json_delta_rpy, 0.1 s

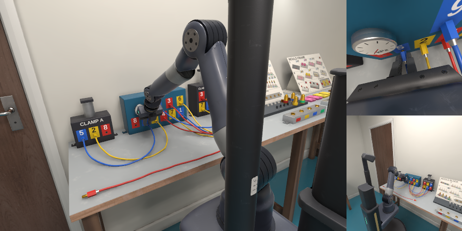R 622 79 54, 62 1 -79, 0 -100 -1, 15. Base. Camera -256 366 398, 85 -42 -33, -47 -88 -7

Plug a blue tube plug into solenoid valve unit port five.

{"arm": {"position": {"x": 2.9, "y": -0.1, "z": 0.1}, "grip": 0.00}}
